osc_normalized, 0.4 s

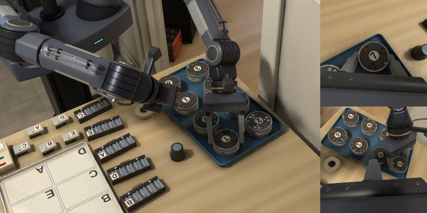R 666 24 936, -8 64 -76, 90 37 22, 0. L 775 92 828, 51 -43 -74, -64 -77 0, 69. Camera 1355 -429 1749, -61 36 -71, 59 80 -11

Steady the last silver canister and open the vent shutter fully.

[0.000, 0.000, 0.000, 0.000, 0.000, 0.000, 0.98, 0.005, -0.001, 0.054, 0.000, 0.000, 0.000, -0.47]
